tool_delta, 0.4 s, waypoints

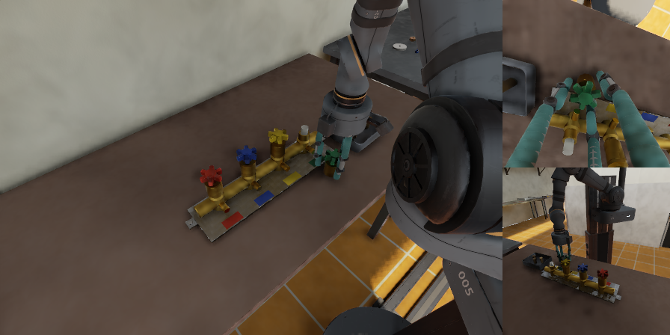R 188 520 477, 0 100 0, 15 0 -99, 58. Base. Camera 552, -4 74 67, 100 6 0

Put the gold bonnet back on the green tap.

R500500500500500501460 B500500500
